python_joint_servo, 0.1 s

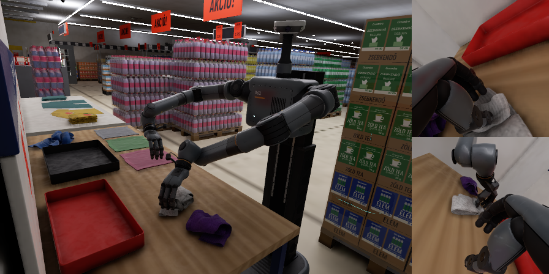R joints 21 80 -31 91 139 -60 -83, 514 -327 102, 10 33 -94, 26 90 34, 50, tips 17 13 123, 27 80 125, 6 80 125, -16 80 121. L joints 75 14 -101 75 35 -84 126, 626 -36 33, 18 11 -98, -84 -50 -22, 29, tips 17 -24 124, 26 -70 125, 6 -69 125, -15 -70 121. Torso joints 671. Base. Camera 1026 654 537, -61 -74 -29, -78 63 4
right.servo_j([0.366, 1.390, -0.541, 1.591, 2.423, -1.054, -1.450])
right.gripper.move(0.050)
right.move_thumb(0.017, 0.013, 0.123)
right.move_index(0.027, 0.080, 0.125)
right.move_middle(0.006, 0.080, 0.125)
right.move_ring(-0.016, 0.080, 0.121)
left.servo_j([1.306, 0.246, -1.762, 1.303, 0.617, -1.473, 2.194])
left.gripper.move(0.029)
left.move_thumb(0.017, -0.024, 0.124)
left.move_index(0.026, -0.070, 0.125)
left.move_middle(0.006, -0.069, 0.125)
left.move_ring(-0.015, -0.070, 0.121)
torso.move(0.671)
base.move(0.000, 0.000, 0.000)

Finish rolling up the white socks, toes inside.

right.servo_j([0.367, 1.390, -0.541, 1.592, 2.423, -1.053, -1.449])
right.move_index(0.026, 0.080, 0.125)
right.move_ring(-0.015, 0.080, 0.121)
left.servo_j([1.304, 0.217, -1.812, 1.266, 0.547, -1.502, 2.238])
left.gripper.move(0.034)
left.move_thumb(0.017, -0.021, 0.124)
left.move_index(0.025, -0.072, 0.125)
left.move_middle(0.006, -0.072, 0.125)
left.move_ring(-0.015, -0.072, 0.121)
